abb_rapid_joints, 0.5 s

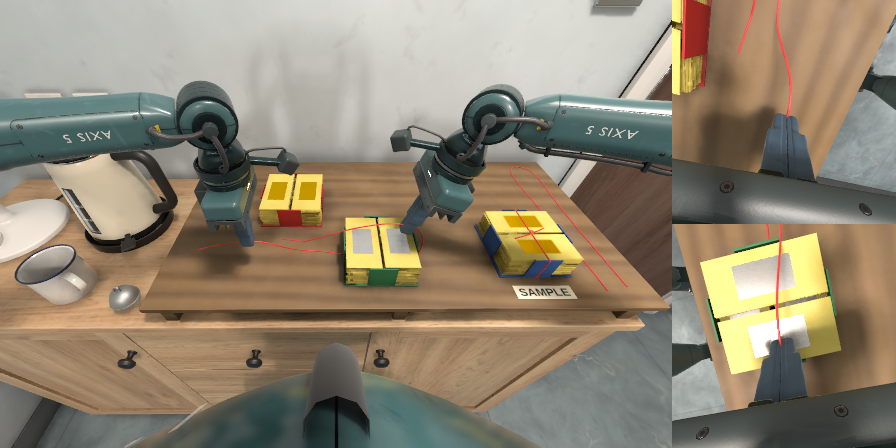R joints 100 46 -101 106 -75 68 -33, 451 -124 941, 1 32 -95, 100 -1 1, 0. L joints 99 41 -98 109 -85 86 -20, 426 149 937, 0 0 -100, -100 -4 0, 0. Torso joints 355. Base. Head 0 45. Camera 111 0 1286, 71 0 -71, 0 -100 0
T_ROB_R: MoveAbsJ [100.0,45.7,-101.3,105.8,-74.8,67.6,-32.6], vmax, fine, tool0;
T_ROB_R: g_MoveTo 0.0;
T_ROB_L: MoveAbsJ [98.7,41.1,-97.8,109.5,-84.7,86.1,-19.7], vmax, fine, tool0;
T_ROB_L: g_MoveTo 0.0;
Set_torso [355.3];
Set_base [0.0,0.0,0.0];
Set_head [0.1,45.0];

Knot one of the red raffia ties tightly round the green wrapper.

T_ROB_R: MoveAbsJ [96.7,52.8,-98.3,107.1,-69.7,63.4,-40.3], vmax, fine, tool0;
T_ROB_L: MoveAbsJ [107.5,28.8,-95.2,105.8,-73.6,90.4,21.8], vmax, fine, tool0;
T_ROB_L: g_MoveTo 0.4;
Set_base [0.1,0.1,0.0];
Set_head [0.2,45.0];
